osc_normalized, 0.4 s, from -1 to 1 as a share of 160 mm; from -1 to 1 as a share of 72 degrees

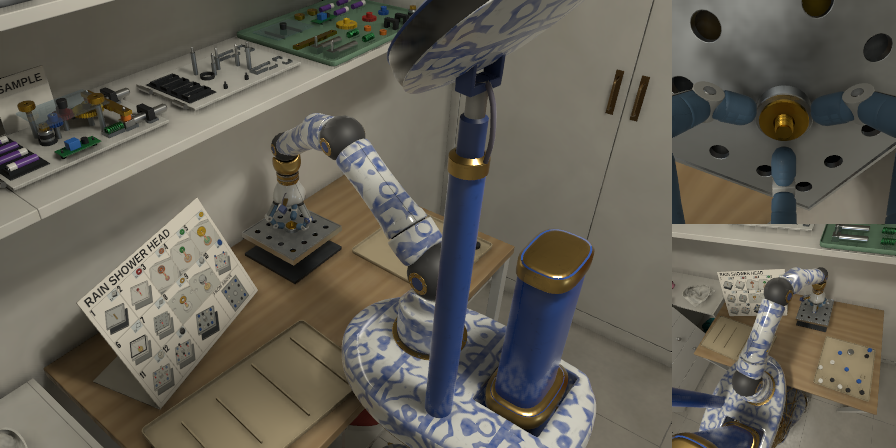R 611 -142 100, 0 0 -100, 100 6 0, 40, tips 0 -28 132, 24 14 132, -24 14 132. Base. Camera -408 829 1118, 53 -61 -59, -76 -65 -2

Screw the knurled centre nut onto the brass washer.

[0.001, 0.001, 0.093, 0.000, 0.000, 0.000, 0.43, 0.000, 0.000, 0.000, 0.000, 0.000, 0.000, 0.000, 0.000, 0.000, 0.000, 0.000, 0.000]
